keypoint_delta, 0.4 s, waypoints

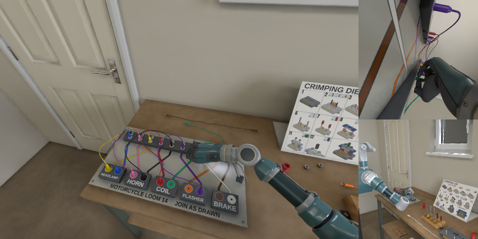R 57 537 386, -40 47 79, -90 -5 -43, 1, tips 15 36 105, 19 59 110, 6 45 62, -10 43 56, -22 42 51. Base. Camera 1430, 0 69 72, 100 0 0

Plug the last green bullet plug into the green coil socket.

R500500500510500506490499496t501492501i499507499m500499508r500498506l501498506 B500500500
